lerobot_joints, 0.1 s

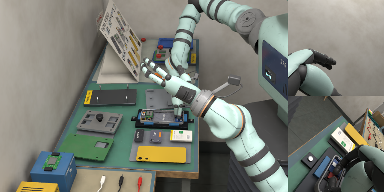R joints 56 91 -88 127 99 -23 -27, 326 -252 18, -2 1 -100, 35 94 0, 3, tips 15 27 91, 16 47 92, 5 38 54. L joints 36 43 -4 126 59 -28 97, 482 127 452, 16 -97 17, -89 -22 -39, 81, tips 13 10 103, 18 -89 104, 3 -89 105. Torso joints 255. Base. Camera 684 901 872, -16 -83 -53, -98 22 -4
{"right_j1.pos": 56.2, "right_j2.pos": 90.5, "right_j3.pos": -87.6, "right_j4.pos": 127.3, "right_j5.pos": 98.6, "right_j6.pos": -23.5, "right_j7.pos": -27.0, "right_grip.pos": 4, "right_thumb_x.pos": 14.9, "right_thumb_y.pos": 27.1, "right_thumb_z.pos": 90.6, "right_index_x.pos": 15.6, "right_index_y.pos": 47.4, "right_index_z.pos": 92.4, "right_middle_x.pos": 4.9, "right_middle_y.pos": 37.6, "right_middle_z.pos": 54.3, "left_j1.pos": 36.2, "left_j2.pos": 42.8, "left_j3.pos": -3.6, "left_j4.pos": 126.2, "left_j5.pos": 58.9, "left_j6.pos": -28.2, "left_j7.pos": 97.0, "left_grip.pos": 100, "left_thumb_x.pos": 12.7, "left_thumb_y.pos": 10.3, "left_thumb_z.pos": 103.3, "left_index_x.pos": 17.8, "left_index_y.pos": -89.0, "left_index_z.pos": 104.3, "left_middle_x.pos": 3.4, "left_middle_y.pos": -89.5, "left_middle_z.pos": 105.3, "t1.pos": 254.7, "forward.pos": 0.0, "left.pos": 0.0, "turn_left.pos": 0.0}

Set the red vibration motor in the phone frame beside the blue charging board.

{"right_j1.pos": 56.2, "right_j2.pos": 90.6, "right_j3.pos": -87.6, "right_j4.pos": 127.3, "right_j5.pos": 98.6, "right_j6.pos": -23.5, "right_j7.pos": -27.1, "right_grip.pos": 7, "right_thumb_x.pos": 14.9, "right_thumb_y.pos": 25.1, "right_thumb_z.pos": 90.6, "right_index_x.pos": 15.6, "right_index_y.pos": 49.4, "right_index_z.pos": 91.4, "right_middle_x.pos": 4.9, "right_middle_y.pos": 37.7, "right_middle_z.pos": 54.2, "left_j1.pos": 36.2, "left_j2.pos": 42.8, "left_j3.pos": -3.6, "left_j4.pos": 126.1, "left_j5.pos": 58.9, "left_j6.pos": -28.2, "left_j7.pos": 97.0, "left_grip.pos": 100, "left_thumb_x.pos": 12.7, "left_thumb_y.pos": 10.2, "left_thumb_z.pos": 103.3, "left_index_x.pos": 17.8, "left_index_y.pos": -89.0, "left_index_z.pos": 104.3, "left_middle_x.pos": 3.4, "left_middle_y.pos": -89.4, "left_middle_z.pos": 105.3, "t1.pos": 254.7, "forward.pos": -0.2, "left.pos": -0.1, "turn_left.pos": 0.0}
